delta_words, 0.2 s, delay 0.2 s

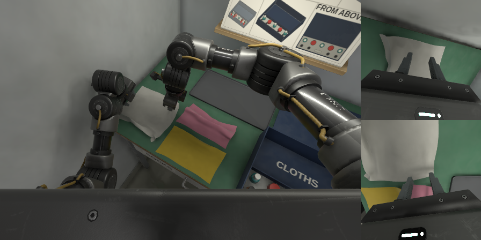R -34 579 417, -11 97 20, 31 -16 94, 42. L -219 585 446, 1 92 40, 49 -35 80, 43. Base. Head 0 60. Camera 647, 0 87 50, 100 0 0

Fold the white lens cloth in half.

R left 23 down 2 near 28 tipnear 4 cw 10 tipleft 5 L right 5 down 1 away 10 tipnear 1 E501500
